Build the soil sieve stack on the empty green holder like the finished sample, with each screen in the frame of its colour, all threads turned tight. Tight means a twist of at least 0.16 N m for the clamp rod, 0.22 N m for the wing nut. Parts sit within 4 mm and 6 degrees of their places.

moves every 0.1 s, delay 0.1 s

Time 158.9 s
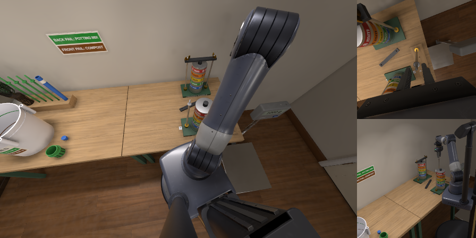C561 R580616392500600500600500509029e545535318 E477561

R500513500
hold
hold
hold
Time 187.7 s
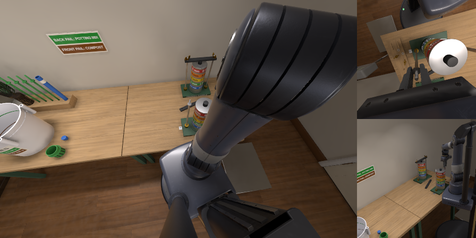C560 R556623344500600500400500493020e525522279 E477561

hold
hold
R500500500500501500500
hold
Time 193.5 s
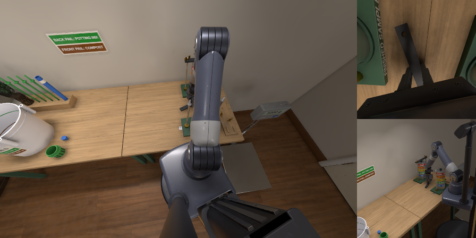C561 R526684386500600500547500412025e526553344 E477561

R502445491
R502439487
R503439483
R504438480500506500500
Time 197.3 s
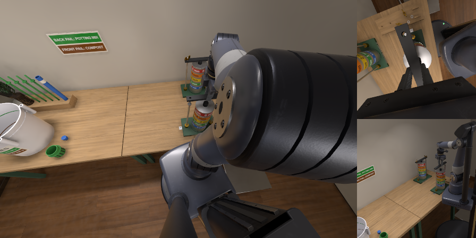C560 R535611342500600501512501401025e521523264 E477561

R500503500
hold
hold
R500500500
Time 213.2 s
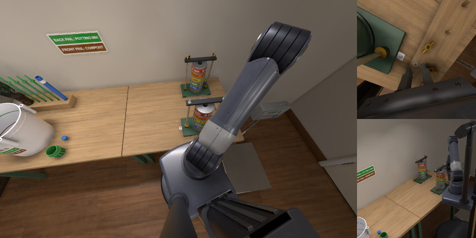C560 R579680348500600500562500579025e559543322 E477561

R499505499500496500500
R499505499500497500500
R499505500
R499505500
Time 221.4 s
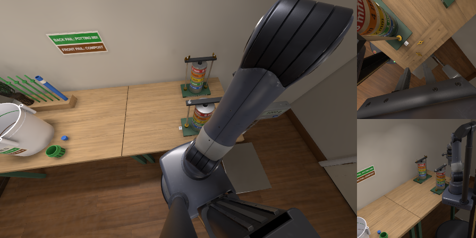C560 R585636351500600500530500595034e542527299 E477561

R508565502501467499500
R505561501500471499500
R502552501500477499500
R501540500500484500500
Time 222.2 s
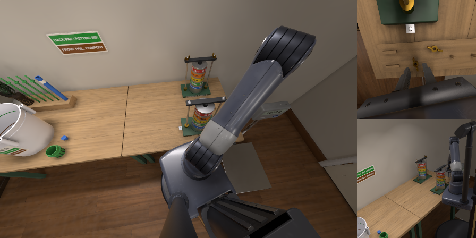C560 R590678352500600500463500593034e564545321 E477561

hold
hold
R499507498500498500492
R498513496500496500500
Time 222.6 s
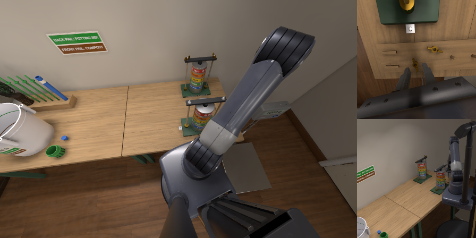C560 R590679352500600500463500593034e564545322 E477561

R498515497
R499512499
R499507500
R499502500500500500483
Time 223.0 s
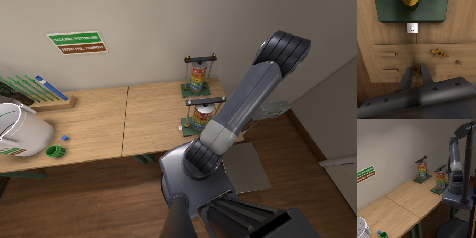C560 R589684351500600500459500591026e566549324 E477561

hold
hold
hold
R500497499
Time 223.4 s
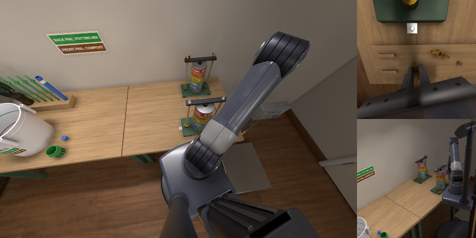C560 R589685351500600500459500591016e567549325 E477561

R499486500
R498473501501501500500
R494457502500509500500
R490445503500519500500
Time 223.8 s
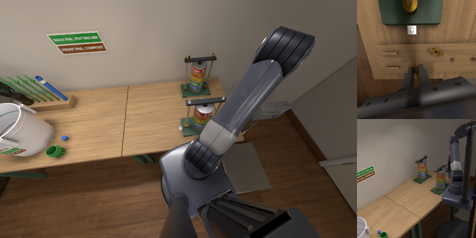C560 R588677351500600500462500592016e563545322 E477561

R485438505500528500500
R481437506500535501500
R478438508500539501500
R476439508500542501500
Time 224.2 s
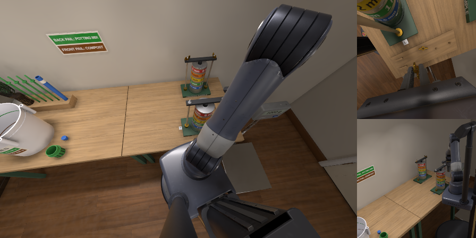C560 R582650354501600500506500600016e548532308 E477561

R473440508500543501500
R470441508500543500500
R466444506500541501500
R462449503500537501500
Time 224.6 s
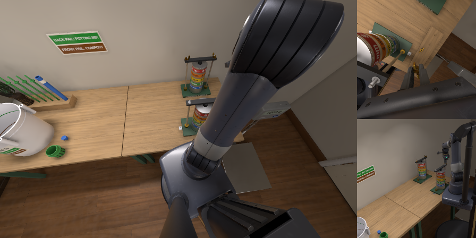C560 R569623357501600500565499576016e534524294 E477561

R462462495500529501500
R466477488500521501500
R477492486500513501500
R488503487499506501500
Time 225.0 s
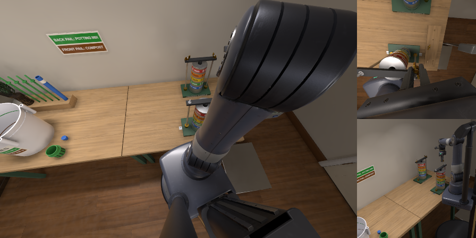C560 R554609354501600501590499544016e526522281 E477561

R496505493
R500502498500500500500
hold
hold
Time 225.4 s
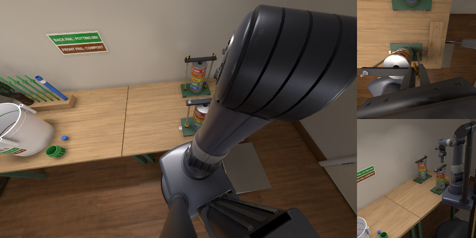C560 R552610351500600500591500542016e524522278 E477561

R504500494
R507500487
R508500484
R508500485
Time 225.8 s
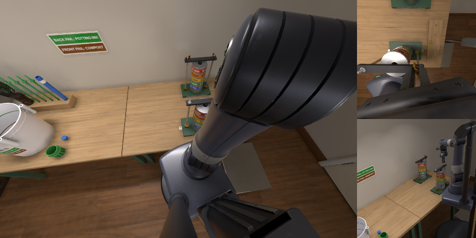C560 R554611348500600500591500542016e523522276 E477561

R505501491
R501502497
R500503500
R500503500
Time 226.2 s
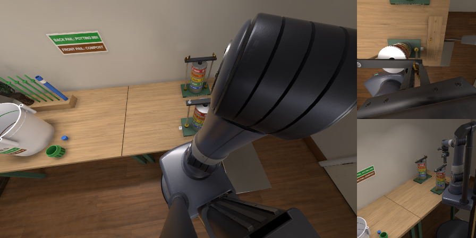C560 R556611345500600500591500542016e522522273 E477561

R500503500
R500503500
hold
hold
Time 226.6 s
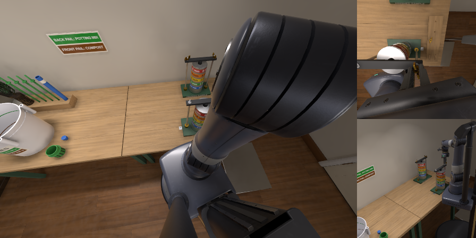C560 R556613345500600500591500542016e522522274 E477561

hold
R501503501
R501505500
R500505500
R500503500500504500500
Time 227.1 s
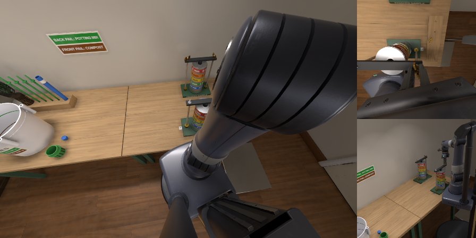C560 R556614345500600500591500542016e523522275 E477561

R500502500500523500500
R500500500500544500500
R500500500500553500500
R500501500501554500500
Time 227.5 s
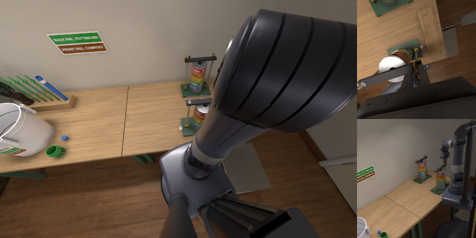C560 R556615345500600500600500498016e523522275 E477561

R500501500501555500500
R500501500500556501500
R499501500500555501500
R499501500500555500500
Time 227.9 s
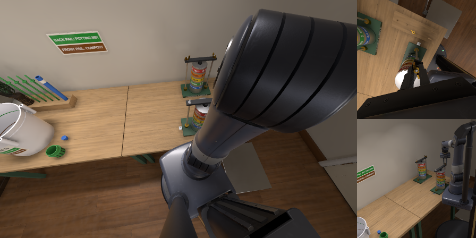C560 R556615345500600500565500424016e523522275 E477561

R499501500501555500500
R499501500501552501500
R499500500500532501500
R499501501500512500521
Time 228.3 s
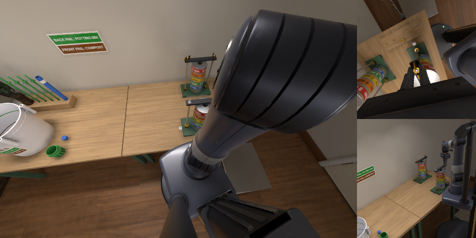C560 R556615345500600500495500400016e523522275 E477561

hold
hold
R500499500
hold
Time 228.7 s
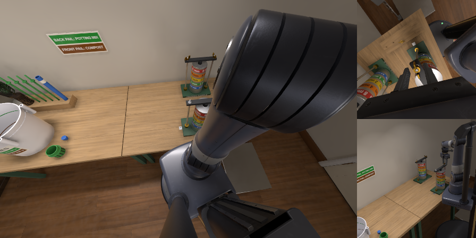C560 R556615345501600500490500401037e523522275 E477561

R500495500
R502491498
R507493493
R512497490
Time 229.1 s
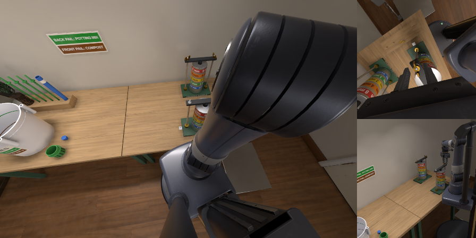C560 R556613344501600500490500400037e522522274 E477561

R509499493
R503500497
hold
hold
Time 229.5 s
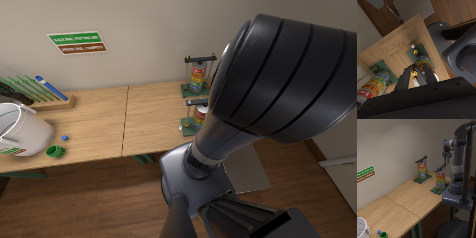C560 R559612341500600500490500400037e522522273 E477561

R506500494500492500500
R510500487500485500500
R504500484500483500500
R494500484499483500500
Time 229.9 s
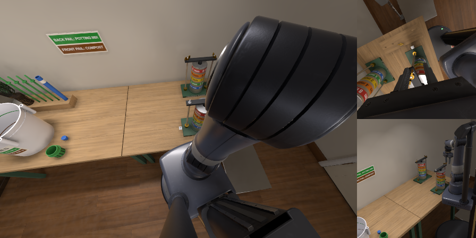C560 R562612338500600501505501400038e521522272 E477561

R484500488499483500500
R478500495500483500500
R479500503500483500500
R485499511500482500500
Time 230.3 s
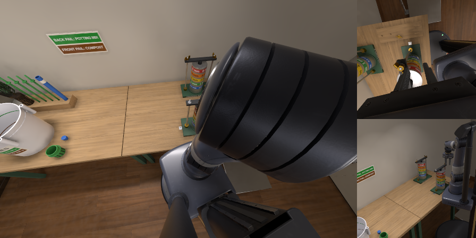C560 R555612334501600500530500405037e518523266 E477561

R496500519500482501500
R506500523500483501500
R516500523500483500500
R523500519500483500500
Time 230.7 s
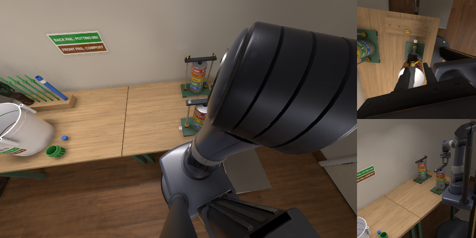C560 R554612342500600500554500416037e521522270 E477561

R526500511500483500500
R524500501500483500500
R518499491501483500500
R510500484500483499500
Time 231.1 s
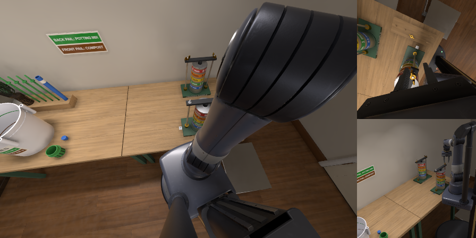C560 R564612345500600500574500433038e525522278 E477561

R500500479500483499500
R491500479500483500500
R484500484500483500500
R481500492499482500500
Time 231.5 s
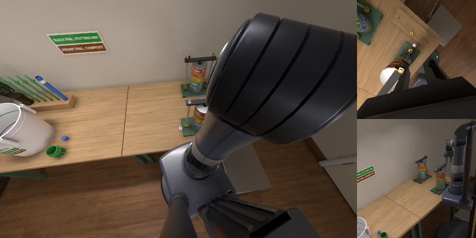C560 R563612337500600500589500455037e521522273 E477561

R483499505499483500500
R486500516500483500500
R492500525500483500500
R499500529500483500500
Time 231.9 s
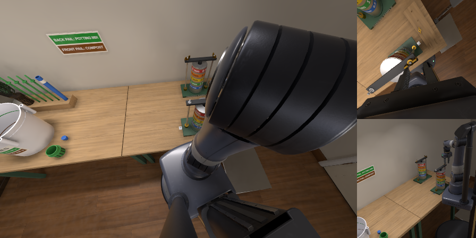C560 R557612341501600500598499480037e520522271 E477561

R508500529500483501500
R514500523500483501500
R518500512501483500500
R518499500501483499500
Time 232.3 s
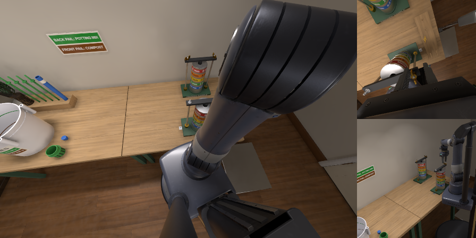C560 R560612351500600499600500506038e526522281 E477561

R516499488500483499500
R512500481500483500500
R504500478500483500500
R496500479500483500500
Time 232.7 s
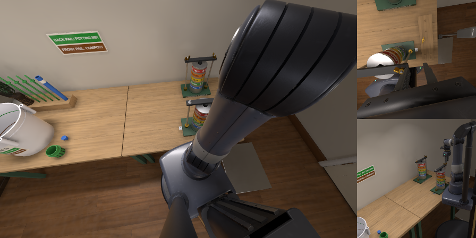C560 R566612346500600500595500532037e526522280 E477561

R487499487500483500500
R480500496500483500500
R477500507499482500500
R477500517499482500500
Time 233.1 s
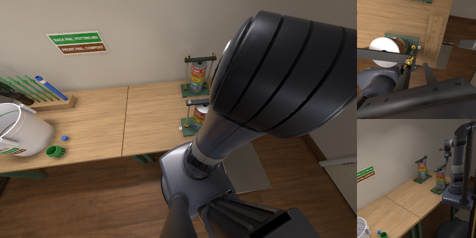C560 R560612342500600500583500555037e522522274 E477561

R482500524500483500500
R489500526501484500500
R500500522500483500500
R509500517500483501500
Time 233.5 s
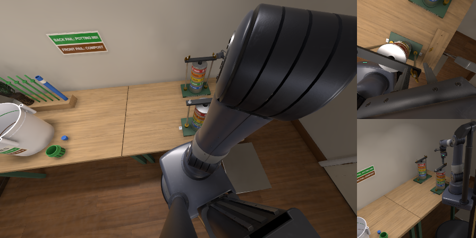C560 R554612352501600500566500575037e524522278 E477561

R518500508501483501500
R522499498501483500500
R520499490500483499500
R515500485500483499500
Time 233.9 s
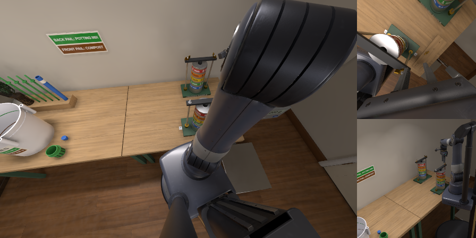C560 R561612354500600500543500590037e527522283 E477561

R504500482500483500500
R493500482500483500500
R483500488500483500500
R477500495500484500500
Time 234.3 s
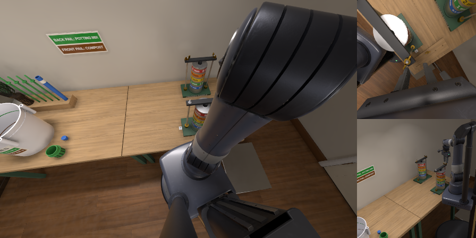C560 R561612347500600501519499598037e525522279 E477561

R483500499499490500500
hold
hold
hold
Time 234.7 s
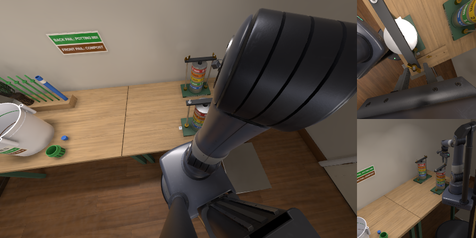C560 R556612346500600500506500600037e523522275 E477561

R499499497500501500486
R499500495
R499506496
R500511499
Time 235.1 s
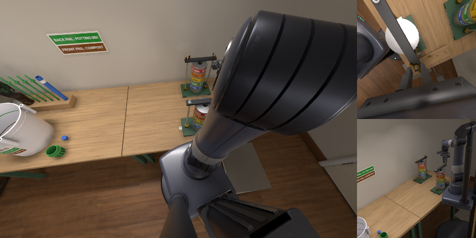C560 R556613345500600500507500600023e523522275 E477561

R501508500500505500500
R500503500500513500500
R500500500501524500500
R500500500501535500500
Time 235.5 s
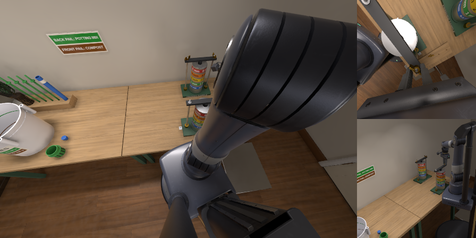C560 R556616345500600500521500598024e523522275 E477561

R500500500500544500500
R500500500500549501500
R500500500500549501500
R500499500500546500500
